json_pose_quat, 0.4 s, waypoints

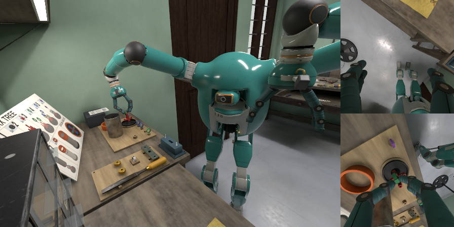R 261 -567 93, 8 28 -96, -59 79 19, 16, tips 0 -13 146, 12 11 147, -12 29 146. L 481 160 216, 0 0 -100, 0 -100 0, 126, tips 0 75 145, 12 -74 147, -12 -74 147. Base. Camera 938 59 415, -83 -41 -38, -41 91 -8
{"right": {"position": [0.261, -0.567, 0.093], "rotation": [0.082, -0.302, 0.942, 0.125], "gripper": 0.016, "thumb": [0.000, -0.013, 0.146], "index": [0.012, 0.011, 0.147], "middle": [-0.012, 0.029, 0.146]}, "left": {"position": [0.481, 0.160, 0.216], "rotation": [0.000, 1.000, 0.001, 0.000], "gripper": 0.126, "thumb": [0.000, 0.075, 0.145], "index": [0.012, -0.074, 0.147], "middle": [-0.012, -0.074, 0.147]}, "base": [0.000, 0.000, 0.000]}

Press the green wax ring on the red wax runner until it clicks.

{"right": {"position": [0.258, -0.564, 0.104], "rotation": [0.070, -0.298, 0.945, 0.111], "gripper": 0.043, "thumb": [0.000, -0.029, 0.146], "index": [0.012, 0.026, 0.146], "middle": [-0.012, 0.037, 0.146]}}
